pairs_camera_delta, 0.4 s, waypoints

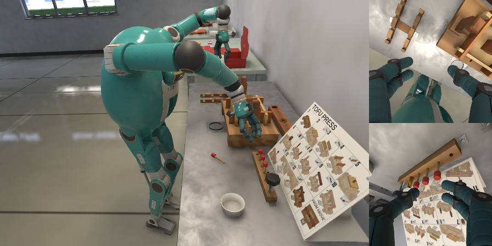R 282 53 939, 38 92 3, 67 -30 68, 35, tips 0 -27 145, 12 26 147, -12 26 146. L 215 -372 1302, 5 86 51, 43 44 -79, 56, tips 0 37 146, 12 -36 147, -12 -36 146. Base. Camera 1418, -5 -86 -51

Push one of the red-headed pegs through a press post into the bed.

R: position x=+27 y=+8 z=-9 rotation rx=+6.4 ry=+18.8 rz=+5.5 grip=+1 thumb thumb_x=+0 thumb_y=+0 thumb_z=+0 index index_x=+0 index_y=+0 index_z=+0 middle middle_x=+0 middle_y=+0 middle_z=+0 | L: grip=+1 thumb thumb_x=+0 thumb_y=+1 thumb_z=+0 index index_x=+0 index_y=+0 index_z=+0 middle middle_x=+0 middle_y=+0 middle_z=+0 | base forward=+0 left=+0 turn_left=+0.0
